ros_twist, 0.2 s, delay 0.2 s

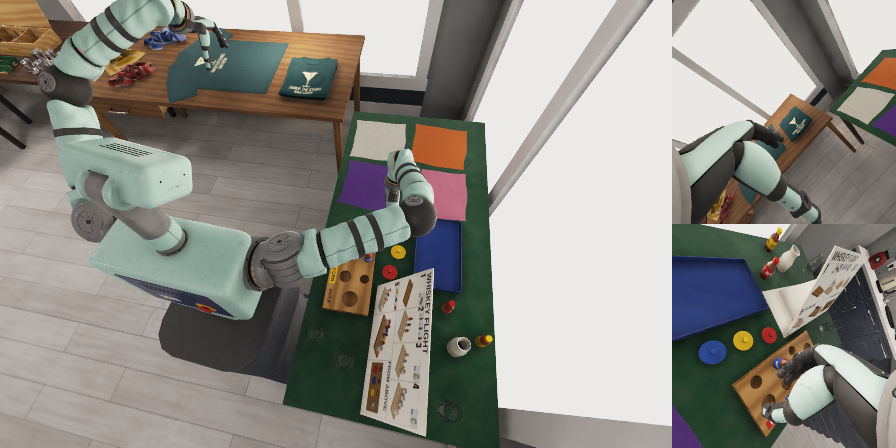R 411 -422 212, 27 27 -92, -93 -17 -32, 36, tips 12 15 105, 17 64 105, 3 64 105. L 508 91 660, 0 0 -100, -100 0 0, 81, tips 13 10 103, 18 -89 104, 3 -90 105. Base. Camera -173 -442 1129, 46 17 -87, 24 -97 -6

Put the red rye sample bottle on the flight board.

right_twist: {linear: {x: -0.121, y: -0.162, z: 0.094}, angular: {x: -0.35, y: 0.42, z: -0.24}}
right_gripper: {position: 0.037}
right_thumb: {thumb_x: 0.000, thumb_y: 0.000, thumb_z: 0.000}
right_index: {index_x: 0.000, index_y: 0.000, index_z: 0.000}
right_middle: {middle_x: 0.000, middle_y: 0.000, middle_z: 0.000}
left_twist: {linear: {x: 0.000, y: 0.000, z: 0.000}, angular: {x: 0.00, y: 0.00, z: 0.00}}
left_gripper: {position: 0.081}
left_thumb: {thumb_x: 0.000, thumb_y: 0.000, thumb_z: 0.000}
left_index: {index_x: 0.000, index_y: 0.000, index_z: 0.000}
left_middle: {middle_x: 0.000, middle_y: 0.000, middle_z: 0.000}
cmd_vel: {linear: {x: 0.000, y: 0.000}, angular: {z: 0.00}}
